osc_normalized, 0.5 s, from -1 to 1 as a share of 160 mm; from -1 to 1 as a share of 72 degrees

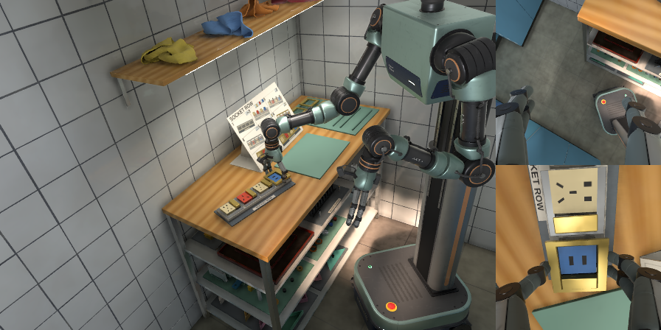R 550 -219 50, 0 0 -100, 52 -86 0, 80, tips 0 -49 146, 12 48 147, -12 48 147. L 385 249 216, 29 0 -96, -35 -93 -11, 126, tips 0 75 145, 12 -74 147, -12 -74 147. Base. Camera 711 1081 1011, -3 -83 -56, -98 14 -15

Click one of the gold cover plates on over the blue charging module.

[0.003, -0.006, -0.042, 0.000, 0.000, 0.000, -0.01, 0.000, 0.149, -0.084, 0.000, -0.126, -0.050, 0.000, -0.120, -0.051, -0.002, 0.000, 0.001, 0.000, 0.000, 0.000, -1.00, 0.000, 0.000, 0.000, 0.000, 0.000, 0.000, 0.000, 0.000, 0.000, 0.000, 0.000, 0.000]
